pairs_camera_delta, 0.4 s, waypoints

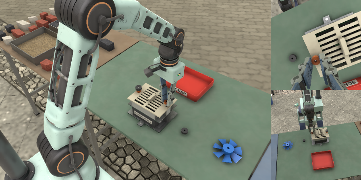R 124 35 941, 5 73 68, -66 -49 57, 19. Base. Camera 812, -6 -73 -68

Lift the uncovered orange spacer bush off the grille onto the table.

position x=+14 y=-31 z=-30 rotation rx=+2.0 ry=+23.5 rz=+21.4 grip=-10 | base forward=+0 left=+0 turn_left=+0.0
